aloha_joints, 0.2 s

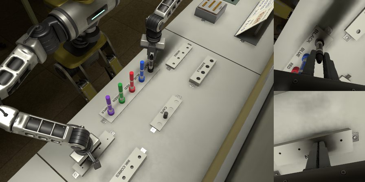R joints 94 78 -119 106 -96 66 -150, 370 -398 34, 0 0 -100, -1 -100 0, 3. L joints 99 45 -110 134 -94 76 24, 296 139 116, -1 0 -100, 91 42 -1, 18. Torso joints 364. Base. Camera 667 -479 906, -33 43 -84, 80 60 0
[1.732, 0.777, -1.917, 2.344, -1.644, 1.327, 0.414, 0.16, 1.641, 1.355, -2.076, 1.848, -1.684, 1.145, -2.614, 0.02, 0.364, 0.000, 0.000, 0.000]

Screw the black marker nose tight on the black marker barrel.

[1.736, 0.777, -1.922, 2.346, -1.649, 1.319, -0.063, 0.13, 1.641, 1.355, -2.077, 1.847, -1.684, 1.144, -2.614, 0.00, 0.364, 0.000, 0.000, 0.000]
